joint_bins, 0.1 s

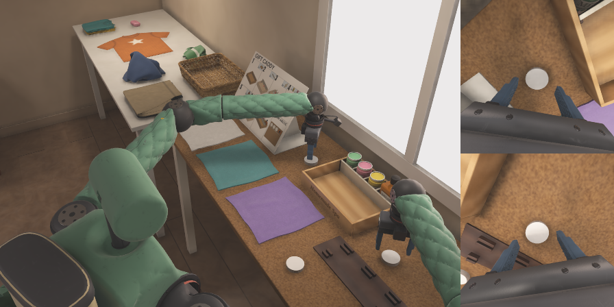R joints 113 70 -108 114 98 -90 18, 676 -431 53, 0 1 -100, 41 -91 -1, 76. L joints 98 19 -94 69 97 -91 -19, 951 18 56, 0 0 -100, -93 -36 0, 74. Torso joints 488. Base. Camera -282 -662 1057, 60 54 -59, 65 -76 -4

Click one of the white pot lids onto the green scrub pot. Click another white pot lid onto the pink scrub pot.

128 128 128 128 128 128 128 176 128 128 128 128 128 128 128 172 128 128 128 128
